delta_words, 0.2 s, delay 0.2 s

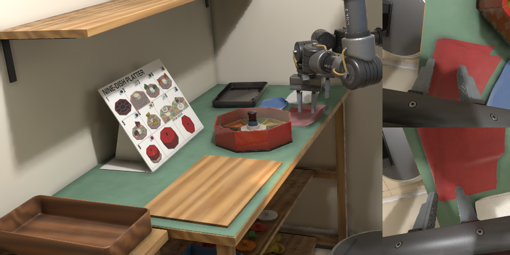R 429 638 2178, -5 100 2, -90 -5 44, 30. L 345 640 2020, -4 100 2, -90 -5 44, 37. Base. Camera 695, -3 31 95, 99 10 0

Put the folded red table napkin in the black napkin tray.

R right 11 down 29 near 6 tipnear 1 tipright 3 L right 8 down 28 near 5 tipnear 1 tipright 2 B500500500
